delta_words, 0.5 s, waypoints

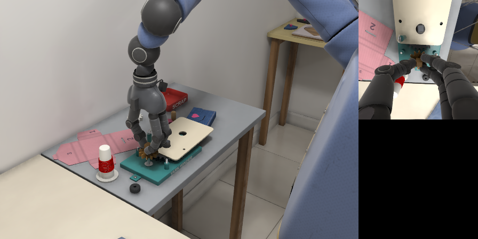R -81 569 881, 0 100 0, 80 0 -60, 8, tips 0 -16 176, 15 15 178, -15 14 178. Camera 653, 0 49 87, 100 -1 0

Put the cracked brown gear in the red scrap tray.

R right 4 up 60 away 41 cw 3 close 8t500507497i500493497m500495498
